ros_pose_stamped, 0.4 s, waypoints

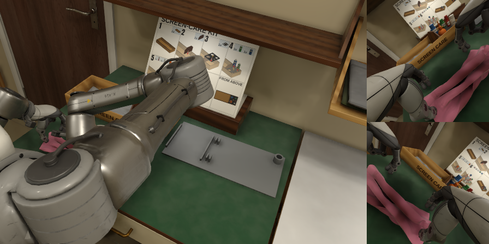R 500 49 32, 1 0 -100, 99 16 1, 55, tips 13 15 134, 25 87 135, 7 87 135, -11 43 71. L 500 242 32, 2 0 -100, -99 16 -2, 52, tips 13 -16 134, 26 -85 135, 7 -85 135, -11 -43 71. Base. Camera -63 -428 800, 72 24 -65, 39 -92 9
right_pose: {position: {x: 0.4998, y: 0.0488, z: 0.0318}, orientation: {x: 0.649, y: 0.761, z: 0.002, w: 0.002}}
right_gripper: {position: 0.0554}
right_thumb: {thumb_x: 0.0128, thumb_y: 0.0152, thumb_z: 0.1337}
right_index: {index_x: 0.0252, index_y: 0.0869, index_z: 0.1350}
right_middle: {middle_x: 0.0069, middle_y: 0.0868, middle_z: 0.1352}
right_ring: {ring_x: -0.0108, ring_y: 0.0433, ring_z: 0.0712}
left_pose: {position: {x: 0.4997, y: 0.2424, z: 0.0318}, orientation: {x: -0.649, y: 0.761, z: -0.007, w: 0.006}}
left_gripper: {position: 0.0525}
left_thumb: {thumb_x: 0.0130, thumb_y: -0.0162, thumb_z: 0.1338}
left_index: {index_x: 0.0255, index_y: -0.0848, index_z: 0.1354}
left_middle: {middle_x: 0.0068, middle_y: -0.0850, middle_z: 0.1354}
left_ring: {ring_x: -0.0107, ring_y: -0.0435, ring_z: 0.0710}
base: {forward: 0.0000, left: 0.0000, turn_left: 0.000}

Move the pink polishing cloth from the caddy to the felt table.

right_pose: {position: {x: 0.4860, y: 0.0469, z: 0.0305}, orientation: {x: 0.649, y: 0.761, z: 0.002, w: 0.002}}
right_gripper: {position: 0.0503}
right_thumb: {thumb_x: 0.0133, thumb_y: 0.0182, thumb_z: 0.1337}
right_index: {index_x: 0.0252, index_y: 0.0844, index_z: 0.1350}
right_middle: {middle_x: 0.0069, middle_y: 0.0842, middle_z: 0.1352}
right_ring: {ring_x: -0.0108, ring_y: 0.0433, ring_z: 0.0710}
left_pose: {position: {x: 0.4771, y: 0.2385, z: 0.0295}, orientation: {x: -0.648, y: 0.761, z: -0.005, w: 0.003}}
left_gripper: {position: 0.0433}
left_thumb: {thumb_x: 0.0141, thumb_y: -0.0209, thumb_z: 0.1338}
left_index: {index_x: 0.0256, index_y: -0.0796, index_z: 0.1354}
left_middle: {middle_x: 0.0067, middle_y: -0.0799, middle_z: 0.1354}
left_ring: {ring_x: -0.0107, ring_y: -0.0432, ring_z: 0.0712}
base: {forward: 0.0001, left: 0.0000, turn_left: 0.000}
